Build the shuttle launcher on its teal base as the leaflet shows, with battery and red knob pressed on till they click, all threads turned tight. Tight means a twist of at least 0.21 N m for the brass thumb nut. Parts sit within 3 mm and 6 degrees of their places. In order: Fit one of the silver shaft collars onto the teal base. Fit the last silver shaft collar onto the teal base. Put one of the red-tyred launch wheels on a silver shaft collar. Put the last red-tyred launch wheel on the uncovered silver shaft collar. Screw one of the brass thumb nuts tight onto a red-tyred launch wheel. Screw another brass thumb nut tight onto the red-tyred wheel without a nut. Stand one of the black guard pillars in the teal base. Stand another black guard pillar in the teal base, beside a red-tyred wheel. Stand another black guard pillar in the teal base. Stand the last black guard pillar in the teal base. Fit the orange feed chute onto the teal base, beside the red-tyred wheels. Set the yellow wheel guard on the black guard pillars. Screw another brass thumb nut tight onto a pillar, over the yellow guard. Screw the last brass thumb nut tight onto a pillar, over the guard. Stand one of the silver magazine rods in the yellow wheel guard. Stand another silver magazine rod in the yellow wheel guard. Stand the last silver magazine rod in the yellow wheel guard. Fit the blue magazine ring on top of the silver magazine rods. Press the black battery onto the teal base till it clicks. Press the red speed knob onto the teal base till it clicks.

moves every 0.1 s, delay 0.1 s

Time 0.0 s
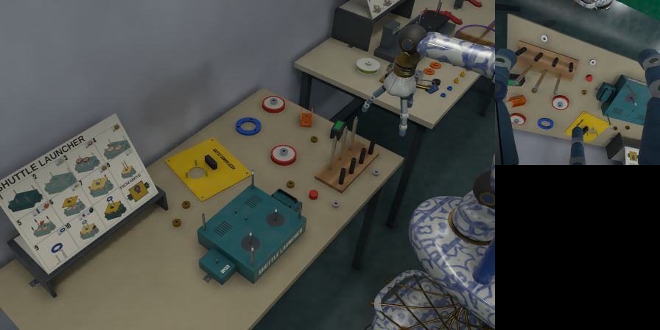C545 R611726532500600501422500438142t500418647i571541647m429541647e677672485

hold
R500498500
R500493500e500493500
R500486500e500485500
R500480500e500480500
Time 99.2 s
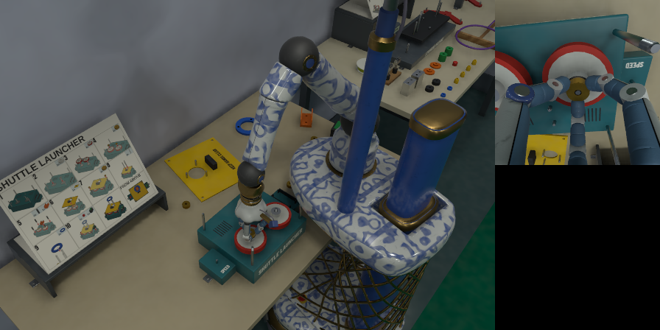C545 R504790471500600500400500497022t500482646i517509646m483510646e534657497

R500500500500553500500
R500500500501554500500
R500500500501553500500
R500500501501553501500
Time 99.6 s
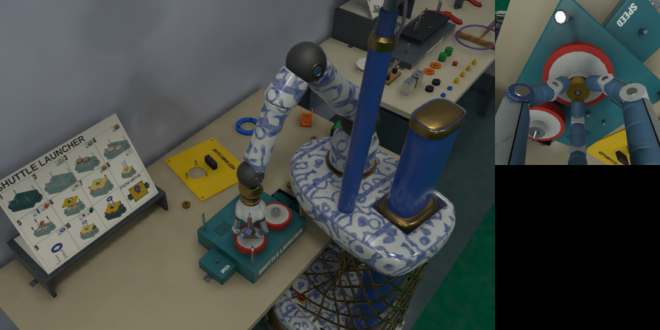C545 R504790471500600500423500564022t500482646i517509646m483510646e537657492

R501500501501554501500
R501500501500554500500
R500500501500554500500
R500500500501554500500
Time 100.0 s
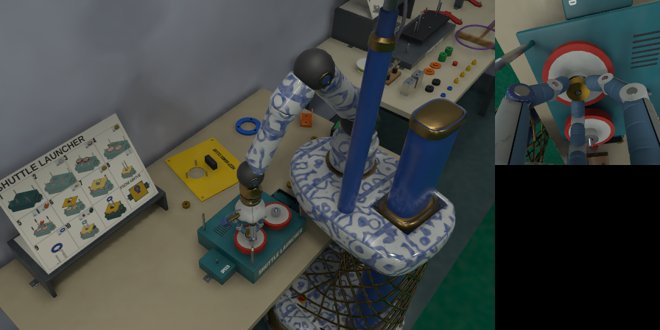C545 R503790471500600500496500600022t500481647i517509646m484510646e541657486

R501500500501553500500
R501500501501553500500
R501500501501553500500
R501500500501553500500
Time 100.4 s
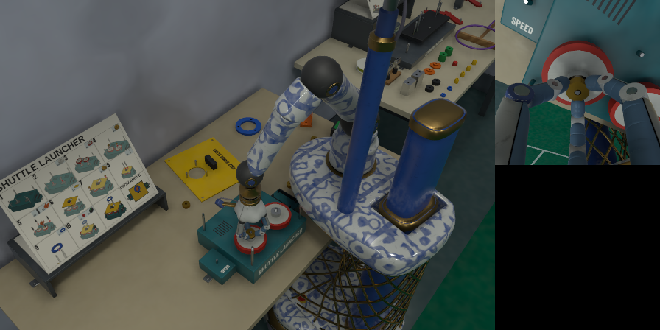C545 R503790471501600500572499570022t500481647i517509646m483510646e545658479

R501500500501550500500
R501500500500530500500e504502494
R501500500500510500500m507494496
hold
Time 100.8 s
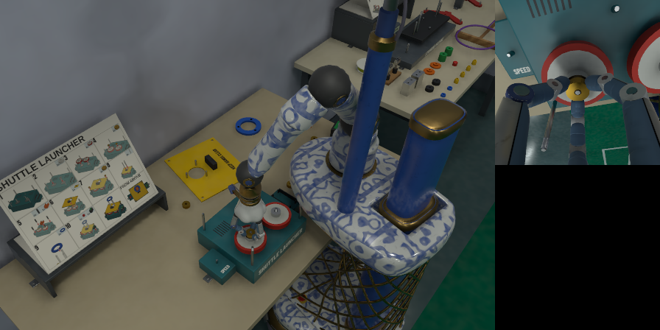C545 R503790471501600500600499510022t500481647i517509646m484510646e548660474

hold
R500500501500498500500t500507497i492496496m505495497
R500499501500493500500t500502499i497499499m502499499
R501499500500474500500t500499500i501500500m500501500e499499502
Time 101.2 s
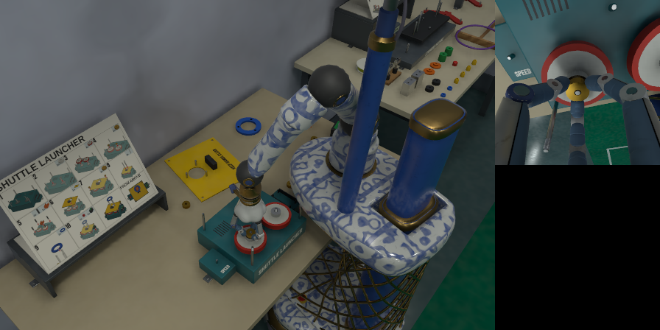C545 R503790471501600500600499509022t500481647i517509646m483510646e548660474

R501500500500455500500t500499500i502500500m500501500
R500500500500447500500t500498500i502500500m499501500
R500500500499445500500t500498500i502501500m498501500
R500499500499445500500t500495500i504502500m496503500
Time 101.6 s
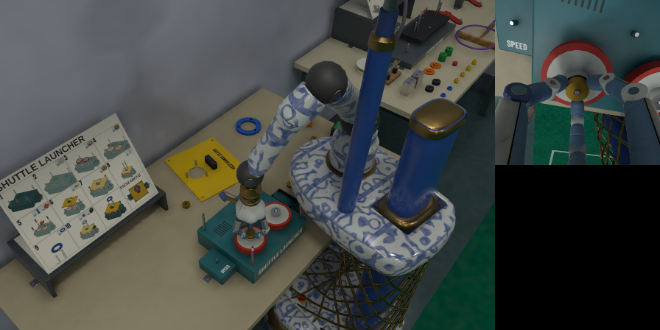C545 R503790471500600501571499571027t500478647i519510646m481511646e545658479

R500499500499445500500i504503500
R501500500499446500500
R500500501499446500500
R500499500499446500500
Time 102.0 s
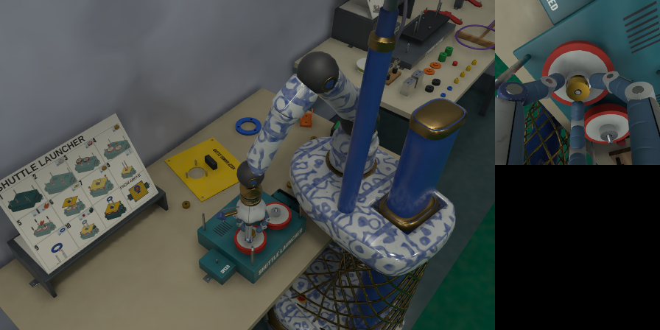C545 R504790471500600500504500600035t500474647i523512646m478513646e542657484

R500499500500445500500
R500500500500446500500
R500500500499446500500
R500500501499445499500
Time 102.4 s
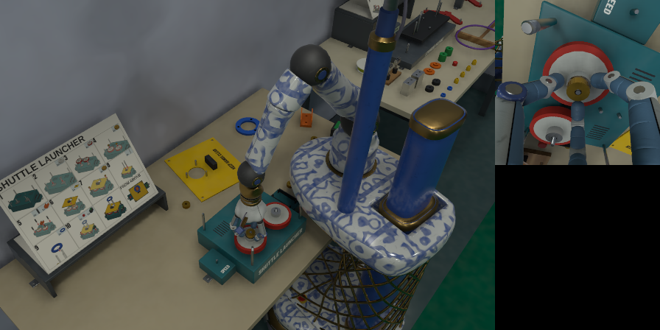C545 R504790471499600500421500561037t500474647i523513646m478513646e537656492

R501500501500446499500
R500500500500446500500
R500500500499446500500
R500500500499445499500
